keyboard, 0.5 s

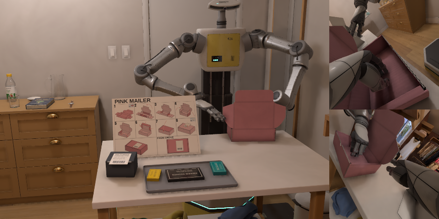R 244 556 1817, 16 97 -20, 55 -26 -79, 40, tips 30 104 101, 26 156 104, 4 166 110, -19 157 105. L 498 616 1806, 0 100 1, 100 0 -2, 16, tips 16 -37 132, 25 -69 134, 6 -69 134, -11 -44 70. Base. Camera 633, -1 25 97, 100 2 0

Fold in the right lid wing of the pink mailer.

R> d46 w30 e13 x1 index 3 1 0 L> z9
